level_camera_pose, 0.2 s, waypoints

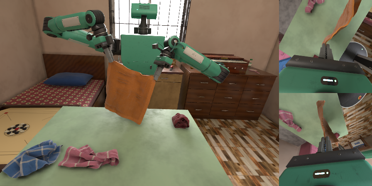R -141 167 798, 36 93 -7, 35 -6 94, 3. L 99 258 803, -38 87 -30, -37 16 92, 2. Base. Camera 1320, 2 40 92, 100 -4 0
R465542449536593493535494594003 L525564451462587470463516592002 B500500500

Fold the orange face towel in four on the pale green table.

R465544452539592495525494597000 L528561453465591478473513595000
